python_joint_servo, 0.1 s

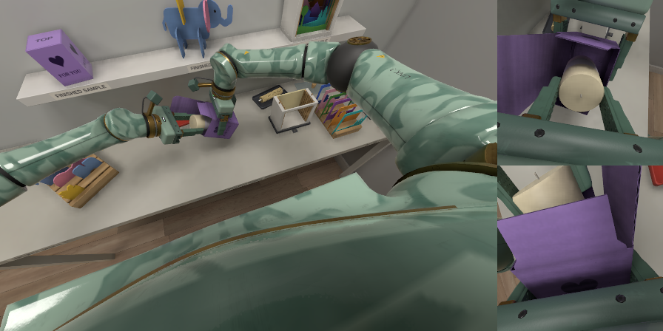R joints 79 22 -93 74 -110 76 -61, 521 -59 160, 1 31 -95, 100 -1 1, 84. L joints 71 35 -93 89 -71 27 -67, 511 14 191, 22 -82 -52, -97 -18 -14, 52. Torso joints 452. Camera 93 -22 628, 42 -16 -89, -35 -94 0
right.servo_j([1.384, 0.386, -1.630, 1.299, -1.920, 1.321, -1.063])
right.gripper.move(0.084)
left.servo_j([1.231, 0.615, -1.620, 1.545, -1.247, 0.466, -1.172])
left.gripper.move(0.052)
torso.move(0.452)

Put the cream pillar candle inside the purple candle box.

right.gripper.move(0.080)
left.servo_j([1.228, 0.604, -1.624, 1.534, -1.252, 0.463, -1.171])
left.gripper.move(0.067)
